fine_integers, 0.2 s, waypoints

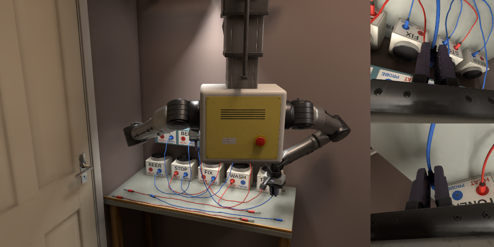R 290 -216 81, 18 -11 -98, 52 85 0, 10. L 404 164 272, 13 0 -99, 2 100 0, 10. Base. Camera -1231 137 838, 96 6 -26, 6 -100 -1
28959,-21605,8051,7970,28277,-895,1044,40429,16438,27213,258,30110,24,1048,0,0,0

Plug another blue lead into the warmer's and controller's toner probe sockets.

31893,-21842,7596,5540,28809,-649,0,43045,12463,28337,3266,29959,-299,7,20,-8,-1
